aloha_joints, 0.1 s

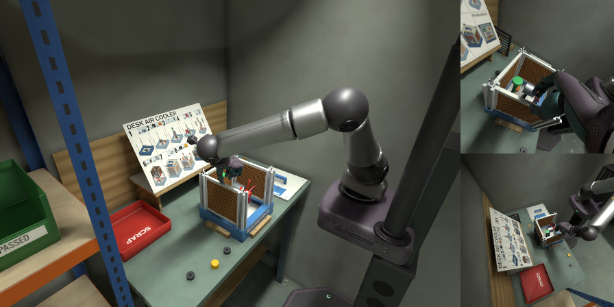R joints -78 47 -49 83 -7 80 131, 462 250 248, 20 -10 -97, 0 -99 10, 22, tips 15 28 124, 24 65 125, 6 66 126, -10 40 66, -22 39 59. Torso joints 772. Base. Camera -23 831 735, 56 -70 -46, -78 -63 1
[-1.367, 0.821, -0.849, 1.451, -0.125, 1.405, 2.283, 0.23, 0.015, 0.028, 0.124, 0.024, 0.065, 0.125, 0.006, 0.066, 0.126, -0.010, 0.040, 0.066, -0.022, 0.039, 0.059, 0.772, 0.000, 0.000, 0.000]

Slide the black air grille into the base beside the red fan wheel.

[-1.368, 0.814, -0.853, 1.446, -0.129, 1.415, 2.279, 0.23, 0.015, 0.029, 0.124, 0.024, 0.065, 0.125, 0.006, 0.066, 0.126, -0.010, 0.040, 0.065, -0.021, 0.039, 0.060, 0.772, 0.000, 0.000, 0.000]
